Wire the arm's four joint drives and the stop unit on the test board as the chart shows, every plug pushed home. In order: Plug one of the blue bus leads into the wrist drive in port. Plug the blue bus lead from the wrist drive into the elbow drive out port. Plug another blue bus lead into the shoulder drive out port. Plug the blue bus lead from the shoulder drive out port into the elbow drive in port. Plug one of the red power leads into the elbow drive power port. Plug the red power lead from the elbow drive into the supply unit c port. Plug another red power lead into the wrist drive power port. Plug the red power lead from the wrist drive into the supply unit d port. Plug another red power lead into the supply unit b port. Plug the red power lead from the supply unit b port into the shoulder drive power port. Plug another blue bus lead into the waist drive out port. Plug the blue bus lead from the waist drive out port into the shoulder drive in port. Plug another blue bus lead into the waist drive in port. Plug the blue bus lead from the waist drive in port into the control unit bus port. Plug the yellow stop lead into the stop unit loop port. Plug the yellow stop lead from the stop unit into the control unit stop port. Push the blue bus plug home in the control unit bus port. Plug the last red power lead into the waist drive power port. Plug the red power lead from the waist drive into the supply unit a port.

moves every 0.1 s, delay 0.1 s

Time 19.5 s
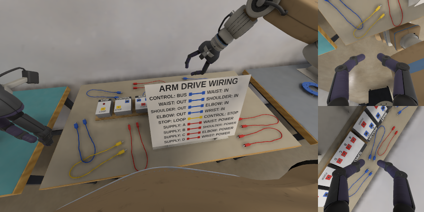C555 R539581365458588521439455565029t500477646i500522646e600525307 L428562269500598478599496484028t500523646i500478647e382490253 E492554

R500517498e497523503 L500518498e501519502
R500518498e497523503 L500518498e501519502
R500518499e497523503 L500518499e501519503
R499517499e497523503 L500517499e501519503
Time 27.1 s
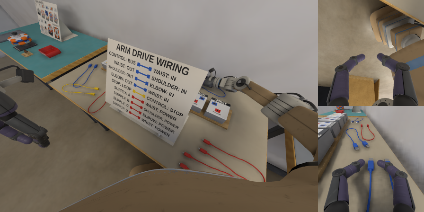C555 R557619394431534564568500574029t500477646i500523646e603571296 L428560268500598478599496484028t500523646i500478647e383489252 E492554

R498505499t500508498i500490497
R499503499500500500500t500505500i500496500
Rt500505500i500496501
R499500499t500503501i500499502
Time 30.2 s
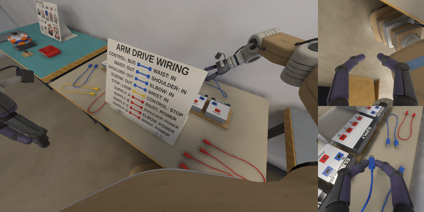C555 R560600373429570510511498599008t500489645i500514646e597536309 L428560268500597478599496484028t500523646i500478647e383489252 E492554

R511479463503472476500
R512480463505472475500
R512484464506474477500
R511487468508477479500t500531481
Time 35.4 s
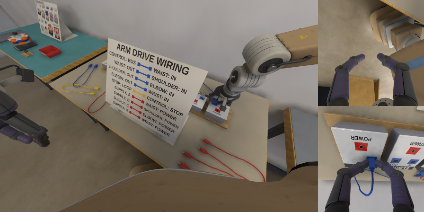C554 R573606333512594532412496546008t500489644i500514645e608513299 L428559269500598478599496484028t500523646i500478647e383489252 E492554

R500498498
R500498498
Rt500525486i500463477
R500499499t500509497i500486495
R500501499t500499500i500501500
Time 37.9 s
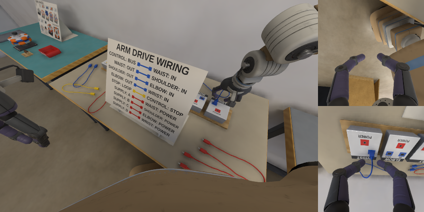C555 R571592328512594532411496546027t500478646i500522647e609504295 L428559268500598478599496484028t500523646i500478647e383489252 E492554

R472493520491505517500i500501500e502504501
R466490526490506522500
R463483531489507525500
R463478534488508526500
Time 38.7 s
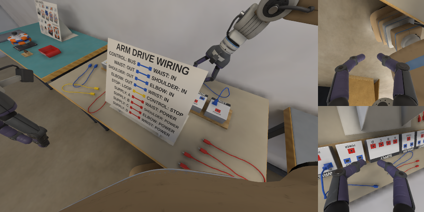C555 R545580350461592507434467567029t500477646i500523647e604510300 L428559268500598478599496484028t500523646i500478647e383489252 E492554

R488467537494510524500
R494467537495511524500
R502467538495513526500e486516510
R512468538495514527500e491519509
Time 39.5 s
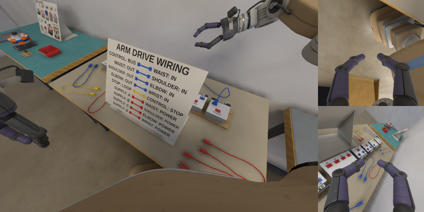C555 R546552384410538521501454589029t500477646i500523647e598523307 L428559268500598478599496484028t500523646i500478647e383489251 E492554

R533500500498513513500e532527484
R528502496498511509500
R525504493498510507500
R524506491498509506500
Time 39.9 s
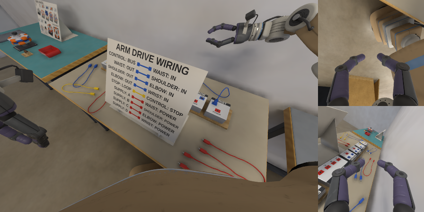C555 R561551387410521539529460587029t500477646i500523647e612535300 L428559268500598478599496484028t500523646i500478647e382489251 E492554

R524507489498508506500
R524508488498508505500
R528511485497510505500
R530513483497510505500
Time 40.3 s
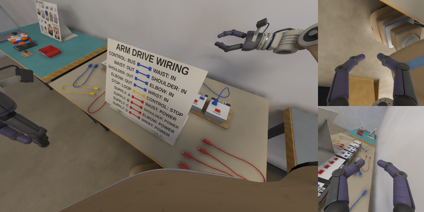C555 R572555384415516550543466584029t500477646i500523647e622545290 L428559268500597478599496484028t500523646i500478647e382489252 E492554

R532516481497510505500
R531518481496510505500
R528517482496509504500e515505466
R526516483496508503500
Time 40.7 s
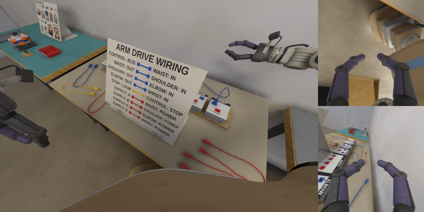C555 R586562377423513562558474577029t500477646i500523647e631553275 L428559268500597478599496484028t500523646i500478647e382489252 E492554

R520512486496506503500
R514509489497505502500
R507505493
hold
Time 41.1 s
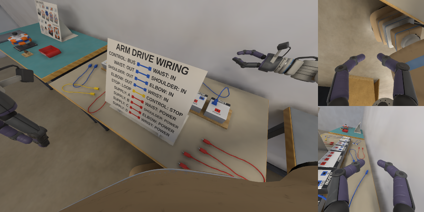C555 R596568372429514569567481572029t500477646i500523647e636552264 L428559268500597478599496484028t500523646i500478647e382489252 E492554

hold
hold
B501501504
B504504517
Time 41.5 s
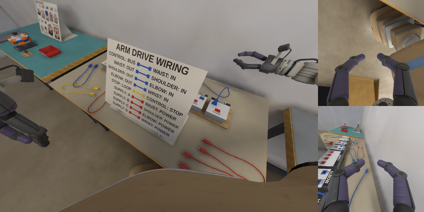C555 R596569372429514569567481572029t500477646i500523647e636552264 L428559268500597478599496484028t500523646i500478647e382489252 E492554

B509508533
B513513548
B516516560
B517517566
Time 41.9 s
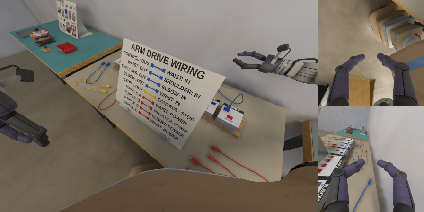C555 R596569372429514569567481572029t500477646i500523647e637552260 L427559269500597478599496484028t500523646i500478647e383489254 E492554

B517517565
B516516560
B512513547
B509509533
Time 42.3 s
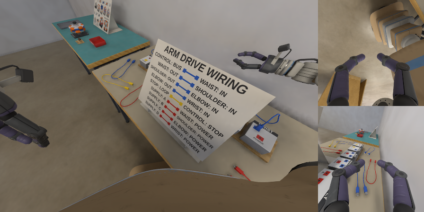C555 R596569371429514569567481572029t500477646i500523647e638552260 L428559268500597478599496484028t500523646i500478647e384489253 E492554

B504504515
hold
hold
hold
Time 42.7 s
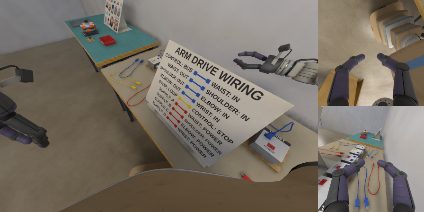C555 R596569371429514569567481572029t500477646i500523647e636551264 L428559268500598478599496484028t500523646i500478647e382489252 E492554

hold
hold
hold
R499498498
hold
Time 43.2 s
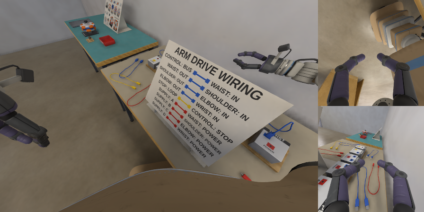C555 R596569372429514569567481572029t500477646i500523647e636552264 L428559268500597478599496484028t500523646i500478647e382489252 E492554

hold
R507504494499502500500
R517510489497505501500
R526516484495508502500
R532520481493509502500e505499478
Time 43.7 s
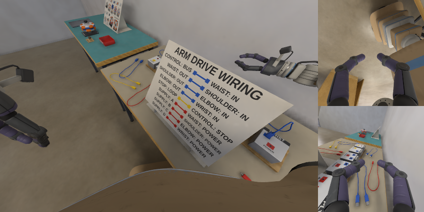C555 R599570370431515571568482571029t500477646i500523647e637551261 L428559268500597478599496484028t500523646i500478647e382489252 E492554

R537524480492510502500
R542527479491511501500
R545527480490512500500
R544527481490511499500
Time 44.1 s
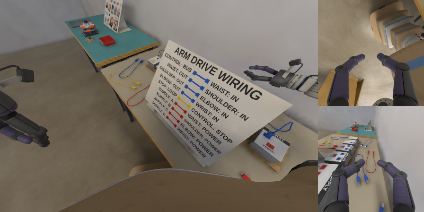C555 R616582363442522578579493561029t500477646i500523647e639551252 L428559268500597478599496484028t500523646i500478647e382489252 E492554

R534526485492509499500
R525528490493507499500
R514526495
R504520498
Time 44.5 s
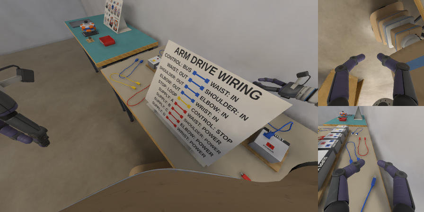C554 R631593357453532582586498550029t500477646i500523647e639553248 L428559269500598478599496484028t500523646i500478647e382489252 E492554

R500511499499501500500
hold
hold
hold
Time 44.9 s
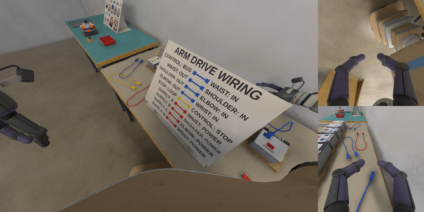C555 R634601357454534582587500549029t500477646i500523647e638555250 L428559268500598478599496484028t500523646i500478647e382489252 E492554

hold
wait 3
R498508500498505499500t500501500i500498499
R498518501495510498500
R498522501493512497500i500499500
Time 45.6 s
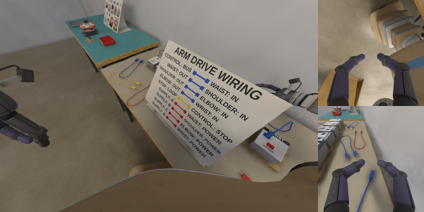C555 R634604357459537583590500544028t500478646i500522647e638556249 L428559268500598478599496484028t500523646i500478647e382489252 E492554

R498522501493512497500e498506496
R498522501494511498500e498508500
R498522501495510498500e497509502
R498518502496508498500e496510503
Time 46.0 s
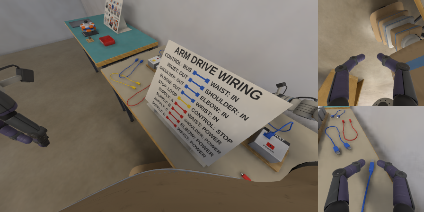C554 R634615358475546585596500529027t500478646i500522647e637559248 L428559268500597478599496484028t500523646i500478647e382489252 E492554

R499513501496507498500i500499500
R499508500t500507498i500489497
R499505499t500504500i500495500
R499502499t500504500i500495500
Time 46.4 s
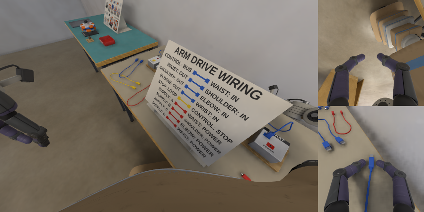C555 R634621359482550585598500521024t500479646i500520647e636563248 L428559268500598478599496484028t500523646i500478647e382489252 E492554

R499501499t500502501i500497501
Rt500504500i500496500
Rt500504500i500495500
Rt500504500i500495500
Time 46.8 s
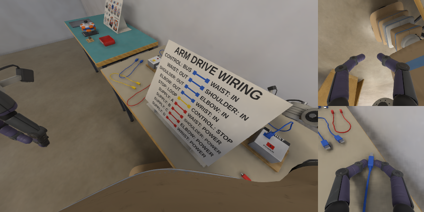C555 R634622359482550585598500521012t500485646i500513647e636564249 L428559268500598478599496484028t500523646i500478647e382489252 E492554

Rt500505498i500491496
Rt500518491i500472485
Rt500529482i500459470
Rt500532479i500456466
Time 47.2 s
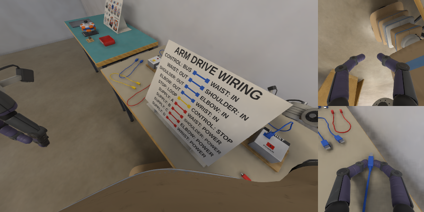C555 R634622359482550585598500521007t500487645i500511646e636564249 L428559268500598478599496484028t500523646i500478647e382489252 E492554

R499496498t500532480i500456466
R500488497t500531481
R501480494499500500500
R501474490495498500500e508479496
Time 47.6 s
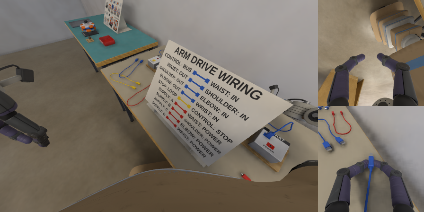C555 R634619359482550585598499521006t500489644i500511646e636562248 L428559268500597478599496484028t500523646i500478647e382489252 E492554

R502472487489494499500e509471502
R503480483478487496500
R505490479469482493500
R508493477465481490500
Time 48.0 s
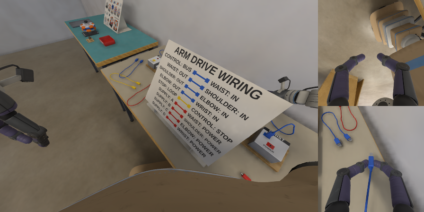C554 R635612354476564573595501530006t500489644i500511646e640549250 L428559269500598478599496484028t500523646i500478647e382489252 E492554

R510494474465481487500
R513492470466480484500
R516491466468480481500
R522490461472481478500
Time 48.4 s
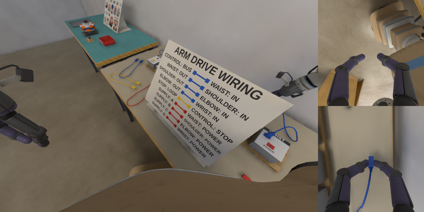C555 R641611339480596519582506557006t500489644i500511646e632522275 L428559268500597478599496484028t500523646i500478647e382489252 E492554

R529487455475481477500
R533486452480484479500
R535485452485486481500
R533486455489489484500
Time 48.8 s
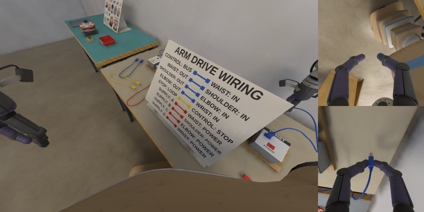C555 R654607320510598485566505575006t500489644i500511646e622512286 L428559268500597478599496484028t500523646i500478647e383489252 E492554

R529487460492492488500
R522490469495495492500
R516492477496497494500
R508495487498498496500
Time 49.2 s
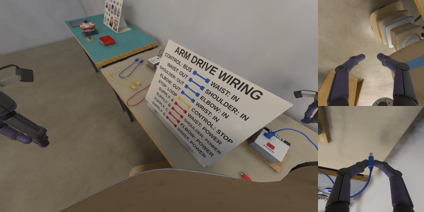C555 R665603307526594478559503581006t500489644i500511646e624507280 L428559268500597478599496484028t500523646i500478647e382489252 E492554

hold
hold
hold
B501501500
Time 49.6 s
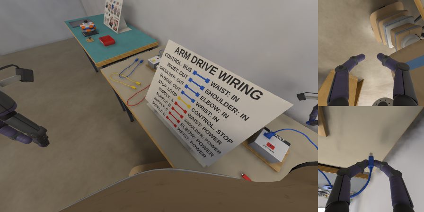C555 R667602304529593477557502582006t500489644i500511646e624506279 L428559268500597478599496484028t500523646i500478647e382489252 E492554

B504503498
B508507496
B513511495
R498497499 B518515493
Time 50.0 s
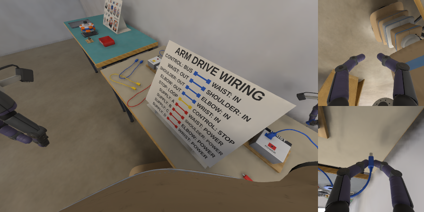C554 R667602304529593477557502582006t500489644i500511646e624506279 L428559269500598478599496484028t500523646i500478647e382489251 E492554

B522518491
B525521490
B530525488
B533527486
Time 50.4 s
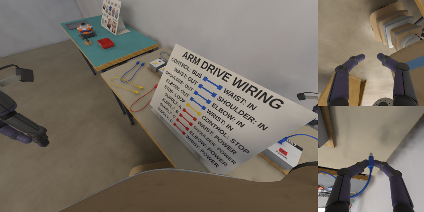C554 R667602304529593477557502582006t500489644i500511646e625506278 L428559269500598478599496484028t500523646i500478647e383489250 E492554

B537530484
B540532484
B542534483
Rt500530482i500455465 B545537481
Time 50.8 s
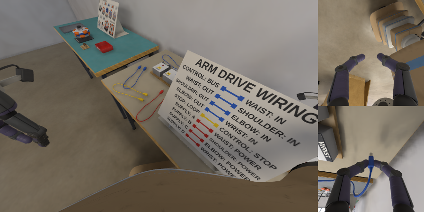C554 R667602304529593477557502582006t500489644i500511646e626506278 L428559269500597478599496484028t500523646i500478647e384489249 E492554

R499498499 B547539480
B549540480
B551541479
B550541479
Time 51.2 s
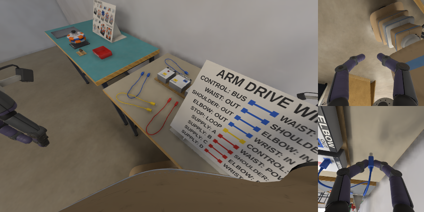C555 R667602304529593477557502582006t500488644i500511646e627506277 L428559269500597478599496484028t500523646i500478647e385489249 E492554

B551542479
B551541480
B552542479
B551541479
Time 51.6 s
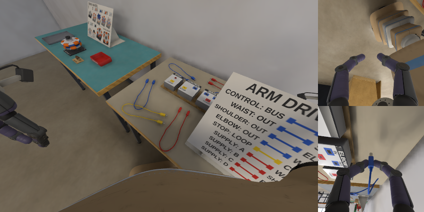C554 R667602303529593477557502582006t500488644i500511646e624506279 L428559268500598478599496484028t500523646i500478647e382489252 E492554

B548539480
B548538480
B545536482
B543535482
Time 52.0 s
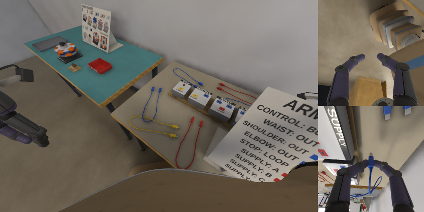C555 R667602303529593477557502582006t500488644i500511646e625506278 L428559268500597478599496484028t500523646i500478647e383489252 E492554

B539532484
B536530485
B532526486
B530524488
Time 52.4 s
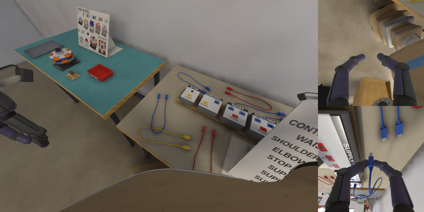C555 R667602303529593477557502582006t500488644i500511646e626506277 L428559268500597478599496484028t500523646i500478647e384489249 E492554

B526522490
B522518491
B517514492
B513511494
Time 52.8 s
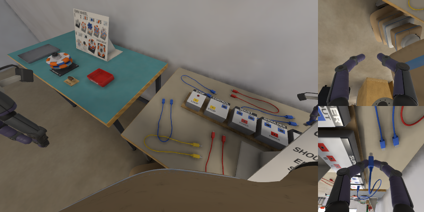C555 R667602303529593477557502582006t500488644i500511646e626506278 L428559268500597478599496484028t500523646i500478647e384489250 E492554

B508507497
hold
hold
hold
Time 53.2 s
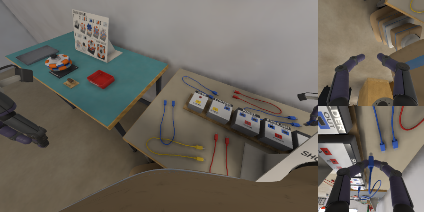C555 R667602303529593477557502582006t500488644i500511646e625506278 L428559268500597478599496484028t500523646i500478647e383489251 E492554

hold
hold
hold
hold
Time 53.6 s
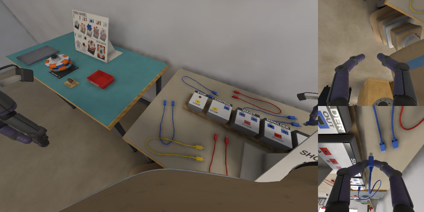C555 R667602303529593477557502582006t500488644i500511646e624506279 L428559268500597478599496484028t500523646i500478647e382489252 E492554

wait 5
E499499
E484495
E456488
E421478
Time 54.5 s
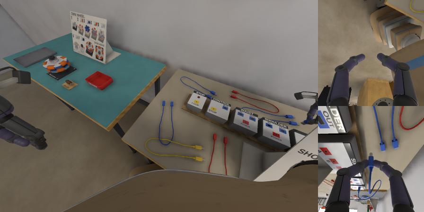C554 R665602309530593478555502584006t500488644i500511646e623506282 L427559266501598478599496487028t500523646i500478647e382489248 E490553

E390469
E368463
E361461
E369463
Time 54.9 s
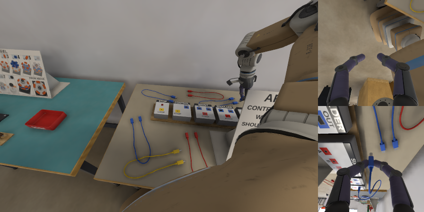C546 R612605373537593494511502599006t500488644i500511646e586509331 L419562227511598481594496533028t500523646i500478647e387492191 E463546

E390469
E422478
hold
hold
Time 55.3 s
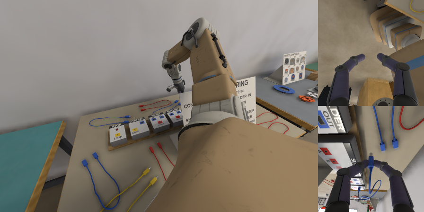C539 R537608406536593511466502594006t500488644i500511646e533512357 L427565190518598487570496571028t500523646i500478647e415494144 E437539

hold
hold
hold
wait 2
R511496499501499499500
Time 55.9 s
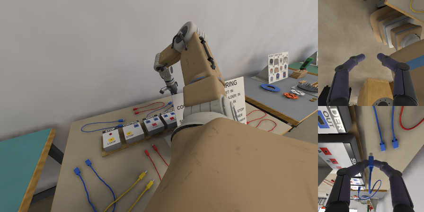C538 R530608407535593512463502593006t500488644i500511646e528512358 L429565187519598488567496574028t500523646i500478647e418495140 E435538

R523493500502498497500
R534491501503497496500
R544489502504496496500
R551487502504496496500
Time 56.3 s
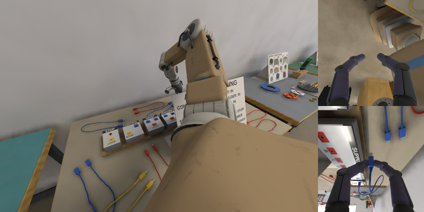C538 R541606408538591516460501591006t500488644i500511646e533510357 L429565187519597488567496574028t500523646i500478647e418495140 E435538

R555485502503496496500e526489489
R556485502503496497500e524488488
R555485503503497497500e523489487
R556485502503498498500e522492487
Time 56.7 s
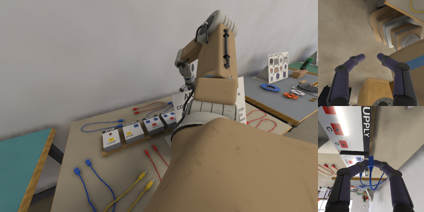C538 R562601410541589522455499589006t500488644i500511646e546505352 L429565187519597488567496574028t500523646i500478647e418495140 E435538

R556485501503498499500i500455464e521494487
R549488501502498499500
R542493500502498499500
R529503500
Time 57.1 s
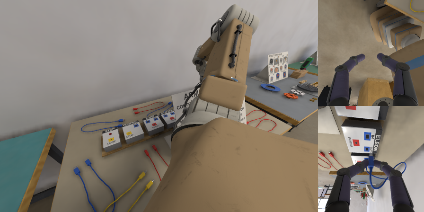C538 R585596411541587526452496587006t500488644i500511646e555503347 L429565188519597488567496574028t500523646i500478647e417495141 E435538

R517510500
R507508499
R502502498
hold
